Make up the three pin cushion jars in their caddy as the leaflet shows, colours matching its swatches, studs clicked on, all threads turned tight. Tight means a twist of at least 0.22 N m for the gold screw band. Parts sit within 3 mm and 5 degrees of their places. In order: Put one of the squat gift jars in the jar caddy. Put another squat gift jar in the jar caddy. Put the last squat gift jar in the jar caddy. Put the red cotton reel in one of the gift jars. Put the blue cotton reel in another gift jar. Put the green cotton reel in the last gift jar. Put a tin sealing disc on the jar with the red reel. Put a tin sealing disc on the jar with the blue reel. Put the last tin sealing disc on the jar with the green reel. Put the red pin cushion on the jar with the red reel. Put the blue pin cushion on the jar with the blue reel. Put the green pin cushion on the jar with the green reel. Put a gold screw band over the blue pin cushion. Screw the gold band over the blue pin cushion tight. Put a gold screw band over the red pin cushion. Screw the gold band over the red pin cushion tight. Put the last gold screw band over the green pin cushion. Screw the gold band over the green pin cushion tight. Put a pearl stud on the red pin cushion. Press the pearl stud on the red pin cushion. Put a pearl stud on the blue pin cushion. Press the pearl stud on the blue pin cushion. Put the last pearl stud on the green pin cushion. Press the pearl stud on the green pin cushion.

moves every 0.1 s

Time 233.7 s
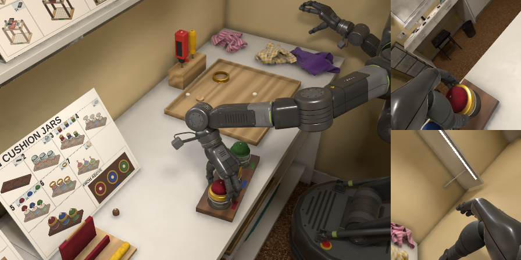C539 R618712698430541559457410511096t515488623i521606624m504606625r487607622l472604602e724748636 L518739480500600500438500579063t515493624i524415625m506415625r490459559l479461554e576674487

L500507500500546500500r500499497l500499498
L500508500500548500500
L500508501500549500500
L500509501500550499500r500499498l500499499
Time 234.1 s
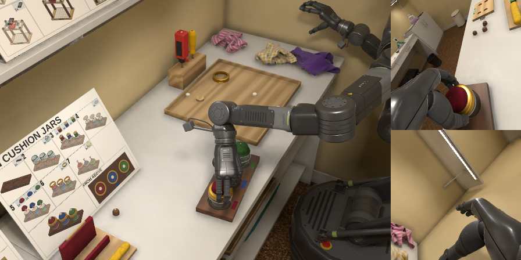C539 R618712698430541559457410511096t515488623i521606624m504606625r487607622l472604602e724748636 L518739479499600500501500600063t515493624i524415625m506415625r490458557l479460552e587672475

L500509501500550499500
L501510501500549499500
L501510501500547499500
L501510501500543499500
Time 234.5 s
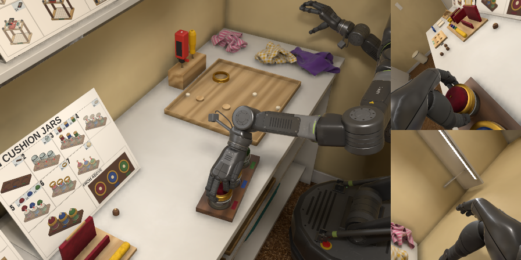C539 R618712698430541559457410511096t515488623i521606624m504606625r487607622l472604602e724748636 L518739480499600500563501578063t518493625i523415625m505415625r490458556l478459551e600673464

L501510500500538499500t500458490i499522497r500499500l500499500
L502510500500532499500
L502511501500526499500
L502511501500520499500
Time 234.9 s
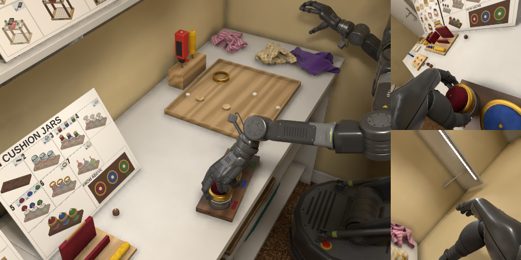C539 R618712698430541559457410511096t515488623i521606624m504606625r487607622l472604602e724748636 L518740479499600500587501549063t520492624i523415625m505415625r490457556l478458551e610673459

L502511501500516499500
L501511501500513499500
L502511501500512498500
L502511501500512498500
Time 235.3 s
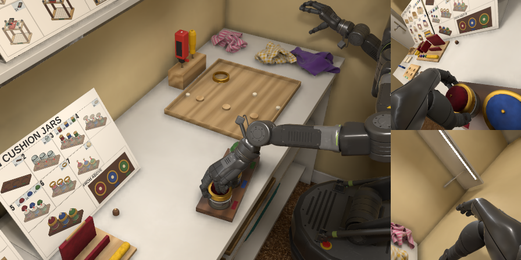C539 R618712698430541559457410511096t515488623i521606624m504606625r487607622l472604602e724748636 L518740479499600500595501531062t520492624i523415625m505415624r490457556l478458551e612673458

L502511501500512498500
L502511501500511499500
L502512501499511499500
L502512501499512498500
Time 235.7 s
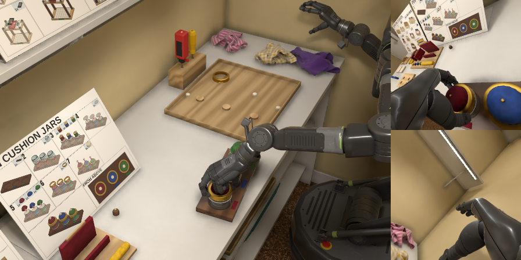C539 R618711698430541559457410511096t515488623i521606624m504606625r487607622l472604602e724748636 L518740479498600500598502519063t520492624i523415625m505415624r490457556l478458551e614673457

L502511501500512498500
L502512501500511498500
L502512501499510498500
hold
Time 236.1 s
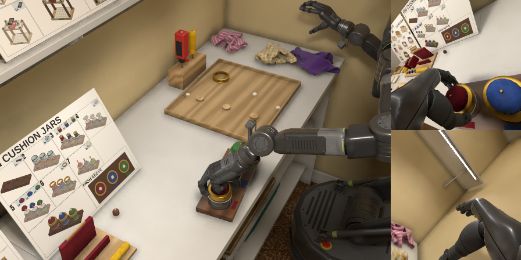C539 R618711698430541559457410511096t515488623i521606624m504606625r487607622l472604602e724748636 L518740479498600500600502504062t521492624i523415625m505416624r490457556l478458551e615672457

hold
L502511501500502498500
hold
hold
L502509502t498472496i499515499m501513498
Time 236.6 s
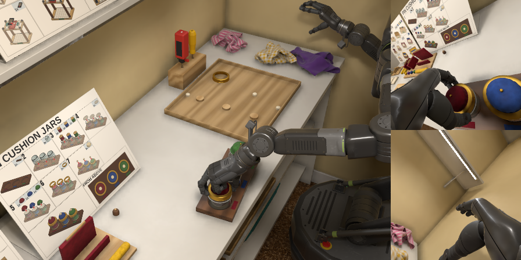C539 R618711698430541559457410511096t515488623i521606624m504606625r487607622l472604602e724748636 L518740479498600501600502504063t521492624i523415625m505416624r490457556l478458551e615672457

L502507502t499493500i500503500m500503500
L502506501t500501500i500499500m500499500
L502505501t500501500i500499500m500499500
Lt500502500i500499500m500499500
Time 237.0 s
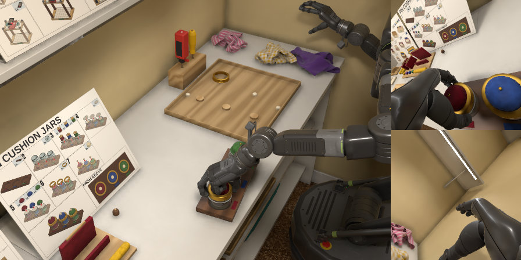C539 R618711698430541559457410511096t515488623i521606624m504606625r487607622l472604602e724748636 L518741479500600500600500503067t521495624i523412625m505413624r490457556l478458551e615672457

L502499502t500502500i500498500m500498500
Lt498507499i500494500m500494500r500501502l500501501
L500498502t496506500i500492500m501491500r500500504l501502505
Lt496503500i500495500m501494500r500501504l500501503
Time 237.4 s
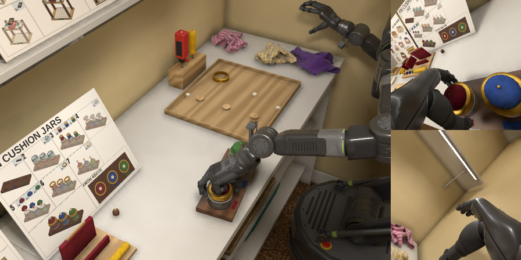C539 R618711698430541559457410511096t515488623i521606624m504606625r487607622l472604602e724748636 L519741479500600500600500502081t518501624i523405625m505405625r490457559l478460554e615672457

L499497501t497499501i501501501m501499501r500503504l501502503
L499488501m501502501r500503504l501502503
L499477503t498502500i500499500m500499500r500501505
L500465511t499503500i500497500m500497500
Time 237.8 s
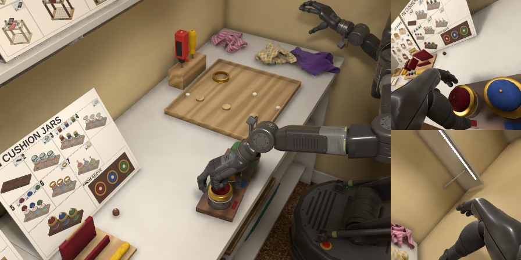C539 R618711698430541559457410511096t515488623i521606624m504606625r487607622l472604602e724748636 L519735480500600500600500502081t516501624i524405626m506405625r490460565l479462557e616672456

L500459522t499503500l500500501
L501470538m500499500l500500501
L502485551
L503496557l500499501
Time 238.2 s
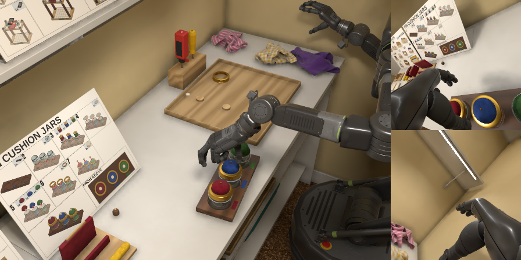C539 R618711698430541559457410511096t515488623i521606624m504606625r487607622l472604602e724748636 L519724496500600500600500503085t515503624i524403626m506403625r490460566l479462558e613672458

L503499557
L503500557
L503500558
L503500558
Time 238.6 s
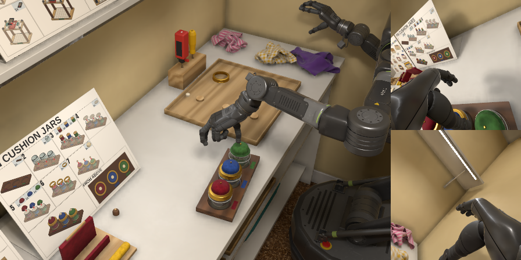C539 R618711698430541559457410511096t515488623i521606624m504606625r487607622l472604602e724748636 L521724520500600500600500503085t515503624i524403626m506403625r490460566l479461559e602672463

L503500558500500499500
L503500557e465498526
L503500556e466496529
L503498556
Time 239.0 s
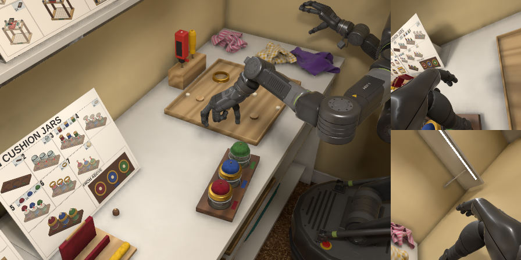C539 R618711698430541559457410511096t515488623i521606624m504606625r487607622l472604602e724748636 L522724543501600500600499503085t515503624i524403626m506403625r490460566l479461559e588672473

L504500558
L503500557
L503500556
L503499556
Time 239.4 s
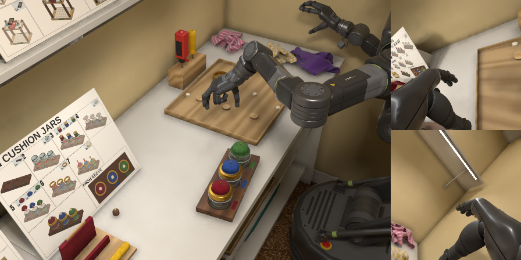C539 R618711698430541559457410511096t515488623i521606624m504606625r487607622l472604602e724748636 L523724567501600500600499503085t515503624i524403626m506403625r490460566l479461559e575672490

L504499557
L504500558e478497551
L504500557
L504499555499500500500
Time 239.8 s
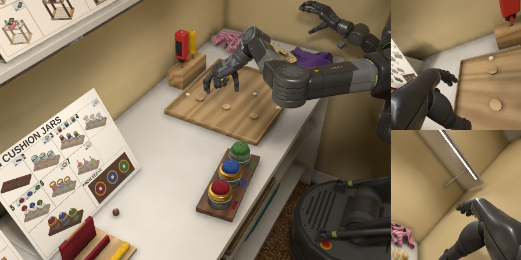C539 R618711698430541559457410511096t515488623i521606624m504606625r487607622l472604602e724748636 L524724588501600500600499503085t515503624i524403626m506403625r490460566l479461559e565671510

L504500556
L504500556
L504500557
L504499556
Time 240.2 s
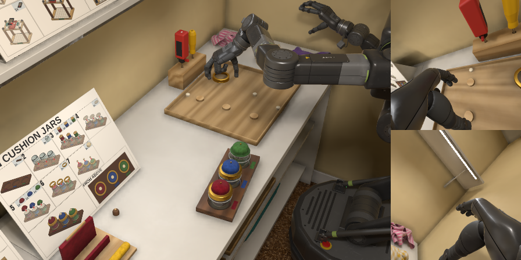C539 R618712698430541559457411511096t515488623i521606624m504606625r487607622l472604602e724748636 L526725614501600499600499503085t515503624i524403626m506403625r490460566l479461559e562672534

L504499555501500500500
L504499555
L504500555
L504502555
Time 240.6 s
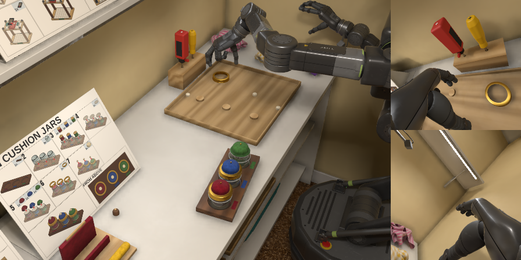C539 R618712698430541559457411511096t515488623i521606624m504606625r487607622l472604602e724748636 L527725638502600499600498503085t515503624i524403626m506403625r490460566l479461559e565672557

L503506552
L503517541
L502527528
L500527513
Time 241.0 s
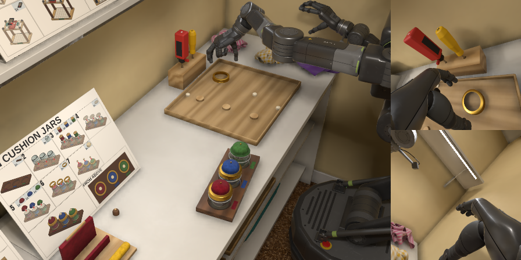C539 R618712699430541559457410511096t515488623i521606624m504606625r487607622l472604602e724748636 L529733654502600499600498503085t515503624i524403626m506403625r490460566l479461559e574676577

L499519503
L499510499500500500500
hold
hold
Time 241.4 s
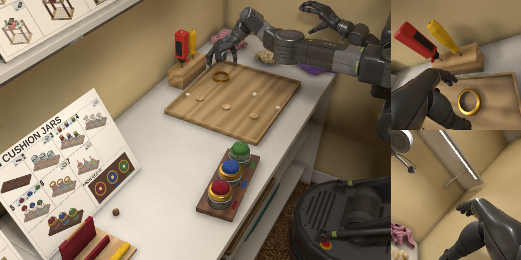C539 R618712698430541559457410511096t515488623i521606624m504606625r487607622l472604602e724748636 L528737654502600499600498503085t515503624i524403626m506403625r490460566l479461559e576679579

hold
hold
L500499498
L499504498
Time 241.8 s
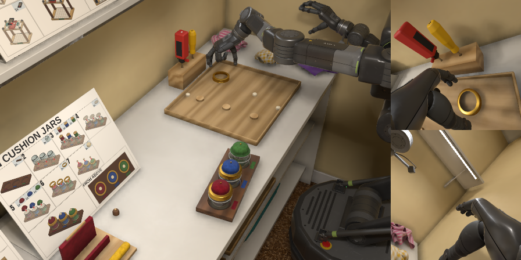C539 R618712698430541559457410511096t515488623i521606624m504606625r487607622l472604602e724748636 L528737654502600499600498503085t515503624i524403626m506403625r490460566l479461559e576679579

L498512498501500501500
L497520498
L497525497501500501500
L497524498
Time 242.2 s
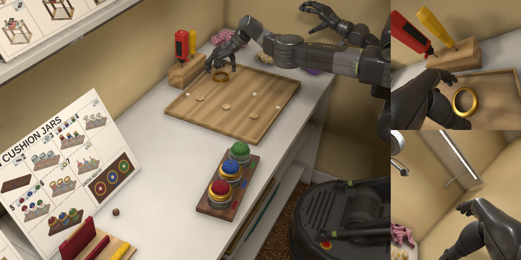C539 R618712698430541559457410511096t515488623i521606624m504606625r487607622l472604602e724748636 L527746653501600500600499503085t515503624i524403626m506403625r490460566l479461559e576683579

L498520498500500501500
L499513499
L501509499
L501504499
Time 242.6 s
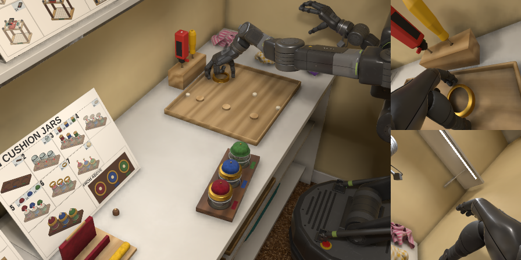C539 R618712698430541559457410511096t515488623i521606624m504606625r487607622l472604602e724748636 L527752653500600500600500503085t515503624i524403626m506403625r490460566l479461559e578687580

L500501499
hold
hold
Lt500495500i500505500m500506500
Lt500489500i500510500m500511500
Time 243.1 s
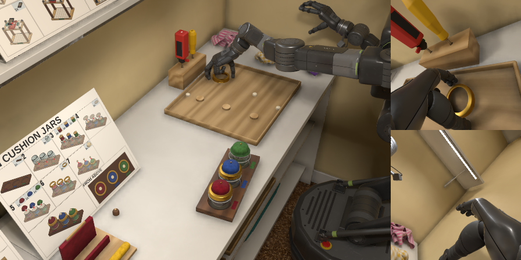C539 R618712698430541559457410511096t515488623i521606624m504606625r487607622l472604602e724748636 L527752653500600500600500503083t515502625i524405626m506405625r490460566l479461559e578687580

Lt500489500i500511500m500511500
Lt500498500i499500500m500501500
Lt500492500i500502500m500503500r500500499l500500499
Lt501484500i499506500m500507499r500500497l501500497
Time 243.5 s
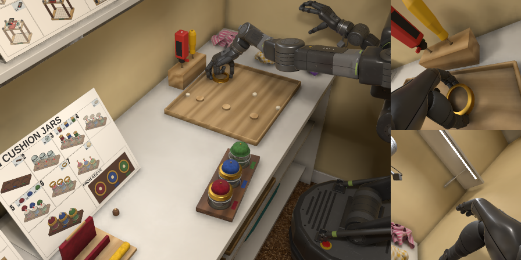C539 R618712698430541559457410511096t515488623i521606624m504606625r487607622l472604602e724748636 L527752653500600500600500503066t515493625i524412626m506412625r490460565l478461559e578687580

Lt501481499i500509500m500510499
Lr500500497l501499497
Lt500481498i499511499m500512498r500500497
Ll500500498
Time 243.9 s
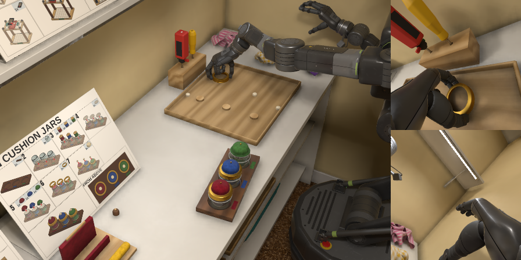C539 R618712698430541559457410511096t515488623i521606624m504606625r487607622l472604602e724748636 L527752653500600500600500503064t515492625i524413626m506413625r490460562l479460555e578687580

Lr500500497l500500498
hold
Lt501479498i500509500m500510499r500499497l500499498
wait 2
L500499498r499499499l500499499
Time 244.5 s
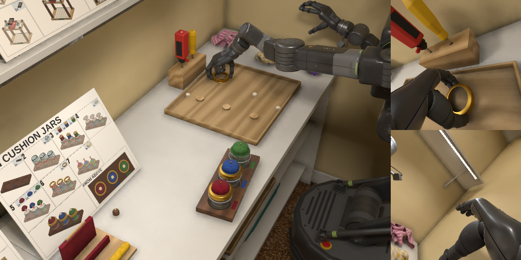C539 R618712698430541559457410511096t515488623i521606624m504606625r487607622l472604602e724748636 L527752653500600500600500503064t515492625i524413625m506414625r491459557l479459552e578687580

hold
hold
Lt502480498i499510500r500499499
hold
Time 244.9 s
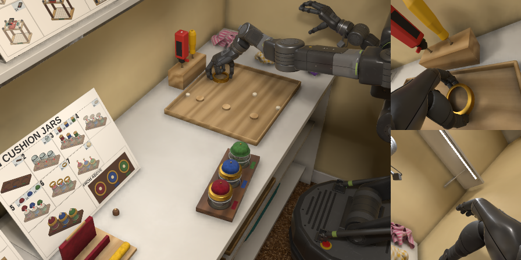C539 R618712698430541559457410511096t515488623i521606624m504606625r487607622l472604602e724748636 L527752653500600500600500503064t515492625i524413625m506414625r490458556l478458551e578687580

L500498499
L500491499
L500481498
L500467498500498500500
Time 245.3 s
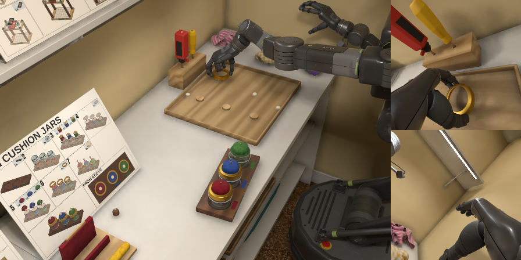C539 R618712698430541559457410511096t515488623i521606624m504606625r487607622l472604602e724748636 L527747653500600500600500503064t516492624i524413625m506414625r490458556l478458551e577685579

L500458498500494500500t500481499
L500452496500488500500
L501453492500484500500
L501461478500481500500
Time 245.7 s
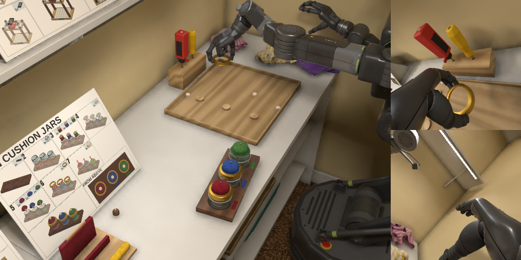C539 R618712698430541559457410511096t515488623i521606624m504606625r487607622l472604602e724748636 L527728651500600500598500521064t515493625i524413625m506414625r490458556l478458551e576675580

L502473465500480500500t501479498i499509500
L502486454500480500500e482496470
L503495451500480499500
L503500449500480499500
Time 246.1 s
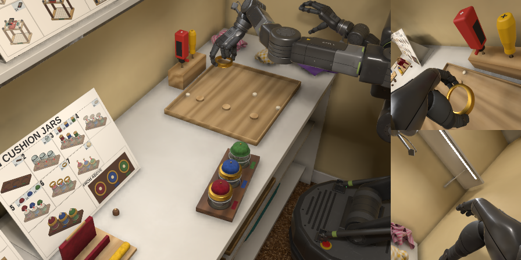C539 R618712698430541559457410511096t515488623i521606624m504606625r487607622l472604602e724747636 L528723633499600501588500548064t515492625i524413625m506414625r490458556l478458551e570672569

L503500450499480499500
L503500450499480499500e488493468
L503500450500480499500e490482467
L502500450500480500500e493476467
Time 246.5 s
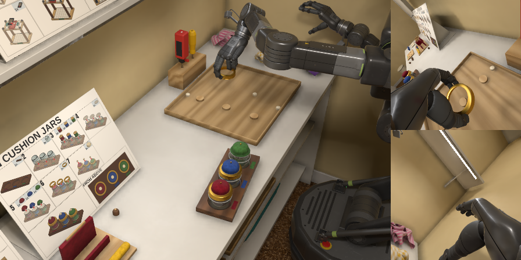C539 R618712698430541559457410511096t515488623i521606624m504606625r487607622l472604602e724748636 L529723612499600501571500571064t515492625i524413625m506414625r490458556l478458551e564669555

L503499450499480499500e495476471
L503500449499480499500e497475471
L503500449500480499500e499473472
L503499450500480499500e501474472
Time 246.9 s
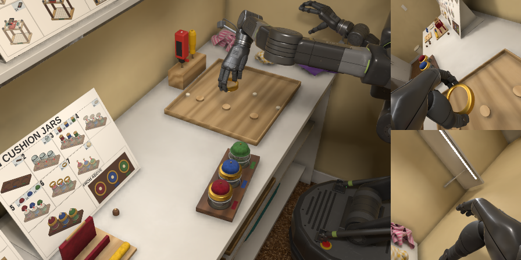C539 R618712698430541559457410511096t515488623i521606624m504606625r487607622l472604602e724748636 L531723592499600501548500588064t515492625i524413625m506414625r490458556l478458551e563658542

L503500450500480499500e502479471
L503500449500479499500e503484470
L503499450500480499500e503490467
L504502450499480499500e502500467
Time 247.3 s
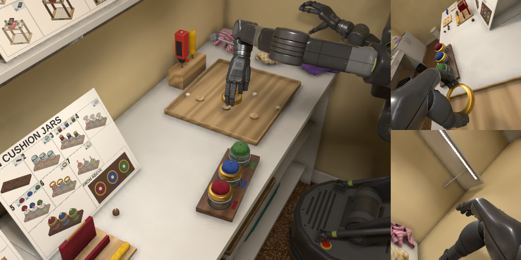C539 R618712698430541559457410511096t515488623i521606624m504606625r487607622l472604602e724747635 L532723571500600501521499598064t515492625i524413625m506414625r490458556l478458551e564651529

L503499451499480500500e504501463
L502498451499480500500e505503464
L503498452500480499500e507502464
L504500452500480499500
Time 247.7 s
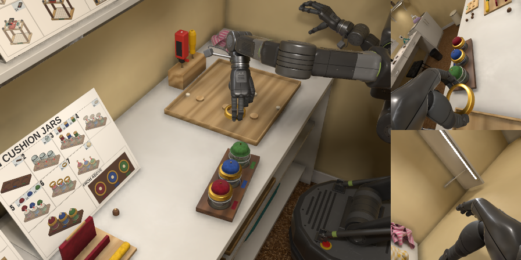C539 R618711698430541559457410511096t515488623i521606624m504606625r487607622l472604602e724748636 L533723551500600501492499600064t515492625i524413625m506414625r490458556l478458551e567652514

L503499452500480500500
L503500451499481500500
L503499453499482500500
L503499460500486500500
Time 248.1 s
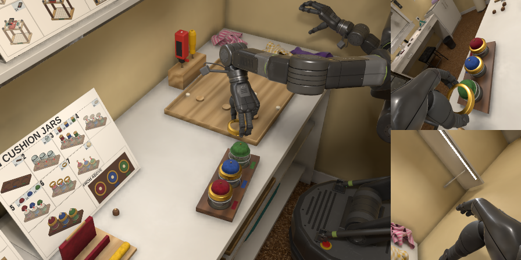C539 R618712698430541559457410511096t515488623i521606624m504606625r487607622l472604602e724747636 L535723533500600500468500595064t515492625i524413625m506414625r490458556l478458551e572655499

L502499467500491500500
L501499477
L501499485499499500500
L501499493
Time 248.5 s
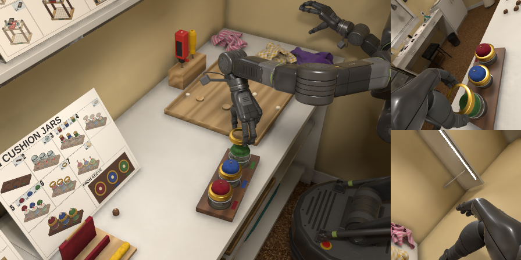C539 R618711698430541559457410511096t515488623i521606624m504606625r487607622l472604602e724747636 L535723522500600501460499592064t515492625i524413625m506414625r490458556l478458551e576656491

hold
hold
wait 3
L500499503
hold
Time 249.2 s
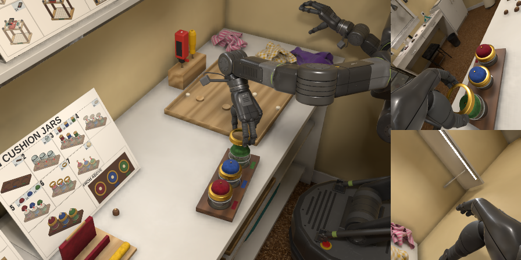C539 R618711698430541559457410511096t515488623i521606624m504606625r487607622l472604602e724747636 L535723521500600500460500592064t515492625i524413625m506414625r490458556l478458551e576656490

hold
hold
L500506501
L501513502
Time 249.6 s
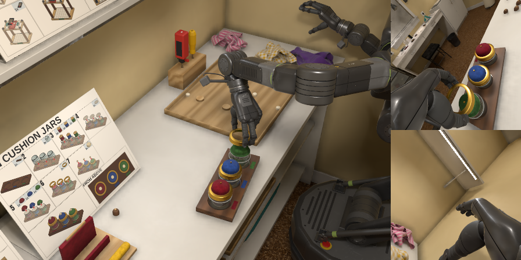C539 R618711698430541559457410511096t515488623i521606624m504606625r487607622l472604602e724747636 L535725522500600500460500592064t515492625i524413625m506414625r490458556l478458551e576657491

L501518502e497503504
L501520502
L501520501
L501519501
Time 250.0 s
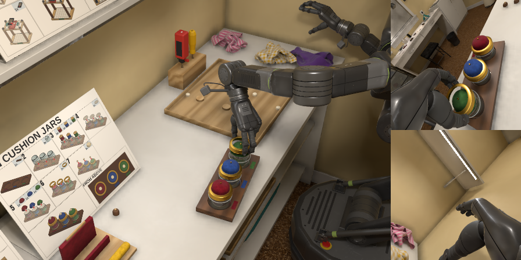C539 R618712698430541559457410511096t515488623i521606624m504606625r487607622l472604602e724748636 L536733522500600500460500592064t515492625i524413625m506414625r490458556l478458551e574659492

L500515501
L500511501
L500506501
L501504501
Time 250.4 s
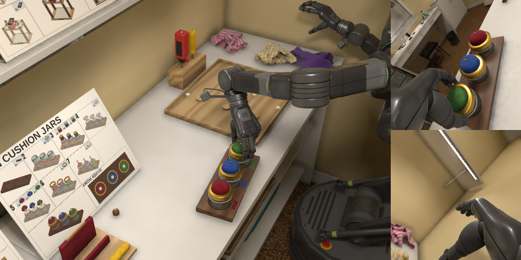C539 R618711698430541559457410511096t515488623i521606624m504606625r487607622l472604602e724748636 L536738522500600500460500592064t515492625i524413625m506414625r490458556l478458551e573661493

hold
L500501501
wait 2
L500502501
L500503501500503500500
L500503500500519500500
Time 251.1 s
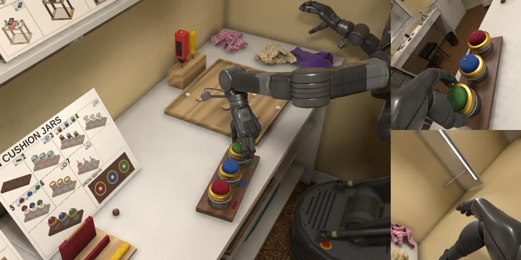C539 R618712698430541559457410511096t515488623i521606624m504606625r487607622l472604602e724748636 L536738522499600500464500593064t516492625i523413625m506414625r490458556l478458551e573661493

L500504500500537499500
L500504500500547499500
L500504500500549500500
Re500500501 L500504500500549500500e523514467
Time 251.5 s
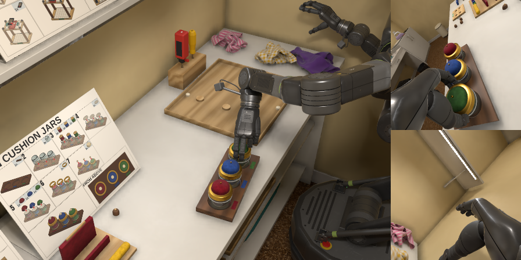C539 R618712698430541559457410511096t515488623i521606624m504606625r487607622l472604602e724748636 L536738522500600500519500598064t516492625i523413625m506414625r490458556l478458551e578661486

L500504500500550500500e530521462
L500504499500550500500e535522461
L500504499500550500500
L499504500500549500500
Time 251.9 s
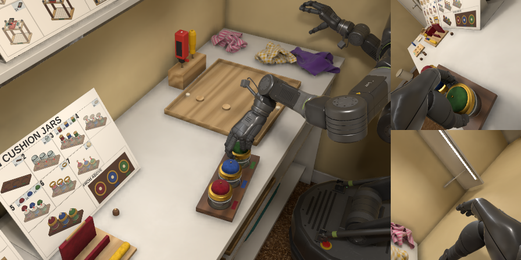C539 R618711698430541559457410511096t515488623i521606624m504606625r487607622l472604602e724748636 L536738522500600500583500556064t516492624i523413625m506414625r490458556l478458551e592669470

L499504500500548500500t499480498i499510500m501510499
L500504500500549500500
L500504500500548500500t500485499i499507500m500508499
L500504500500545500500t501495500i500502500m500503500
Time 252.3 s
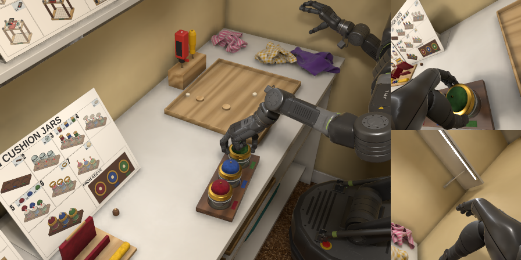C539 R618711698430541559457410511096t515488623i521606624m504606625r487607622l472604602e724748636 L535738522500600500600500491065t515493624i523413625m506414625r490458556l478458551e607675460

L500504500500542500500t501500500i500499500m499500500
L500502500500532500500t501501500i500498500m500499500
L500499501t500502500i500498500m500498500
L500497502500496500500t500502500i500498500m500498500
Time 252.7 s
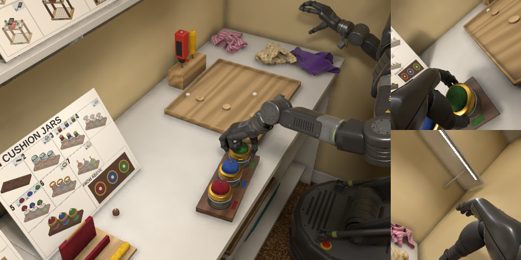C539 R618711698430541559457410511096t515488623i521606624m504606625r487607622l472604602e724748636 L535739522500600500590500457069t516495624i523411625m506412625r490458556l478458551e613676458

L500497503500477500500t499505500i500496500m500495500r500501501l500501501
L500497502500464500500i500497500r500503503l500502504
L499497501500457500500t500502500r500501506l500501503
L499498501500453500500r500501504l501501505
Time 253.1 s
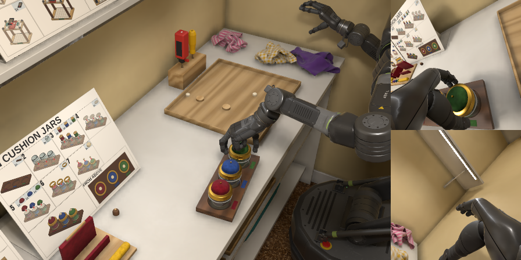C539 R618711698430541559457410511096t515488623i521606624m504606625r487607622l472604602e724748636 L536738522501600501600499508077t515499624i523408625m506408625r490460561l478460555e608674460

L499499502500451500500r500500503l501501504
L499499501499452500500r500500502l501501504
L499499501499452500500r500500502l500500502
L499499501499451499500r500500502
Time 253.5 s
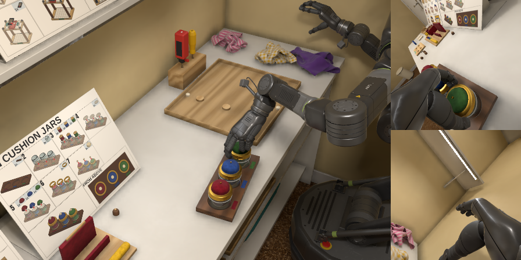C539 R618711698430541559457410511096t515488623i521606624m504606625r487607622l472604602e724748636 L535738522499600501571500570077t515499624i523408625m506407625r490460564l479461559e592671470

L500499502499451499500r500500502l500500501e463491536
L500500501499451499500r500500502
L500499501499451499500m500499500
L500499501500452499500t500496500i500503500m501504500
